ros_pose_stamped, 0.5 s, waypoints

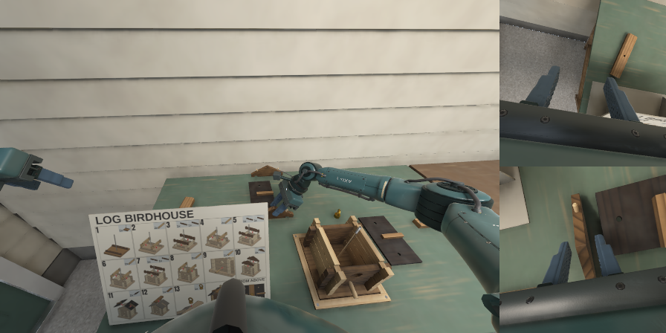R 519 -142 57, -1 51 -86, 100 0 -1, 35. L 428 423 328, 47 -1 -88, -2 -100 0, 63. Base. Head -5 38. Camera 115 -8 591, 78 -7 -62, -9 -100 0
right_pose: {position: {x: 0.5188, y: -0.1424, z: 0.0571}, orientation: {x: -0.683, y: -0.682, z: -0.182, w: 0.188}}
right_gripper: {position: 0.0345}
left_pose: {position: {x: 0.4278, y: 0.4234, z: 0.3277}, orientation: {x: 0.971, y: -0.007, z: 0.241, w: 0.002}}
left_gripper: {position: 0.0625}
base: {forward: 0.0000, left: 0.0000, turn_left: 0.000}
head: {pan: -0.088, tilt: 0.664}

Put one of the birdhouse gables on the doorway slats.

right_pose: {position: {x: 0.5191, y: -0.1421, z: 0.0408}, orientation: {x: -0.684, y: -0.681, z: -0.182, w: 0.188}}
left_pose: {position: {x: 0.4277, y: 0.4234, z: 0.3277}, orientation: {x: 0.971, y: -0.007, z: 0.241, w: 0.002}}
base: {forward: -0.0001, left: -0.0001, turn_left: 0.000}
